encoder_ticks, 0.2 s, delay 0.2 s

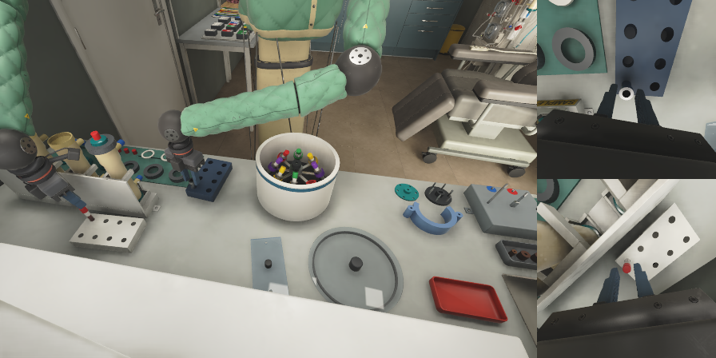R joints 78 73 -113 83 -82 60 -131, 654 -692 881, -11 11 -99, 68 73 1, 26. L joints 61 -12 -103 74 63 -77 62, 544 -399 831, 0 1 -100, 50 86 0, 32. Torso joints 882. Base. Camera 1141 -199 1429, -69 7 -72, 9 100 1
2939,2877,762,2995,1120,2735,562,26,2742,1907,879,2888,2769,1170,2756,32,882,0,0,2048

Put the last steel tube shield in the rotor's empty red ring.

2939,2877,762,2995,1120,2735,562,26,2745,1908,881,2892,2770,1166,2757,0,882,0,0,2048
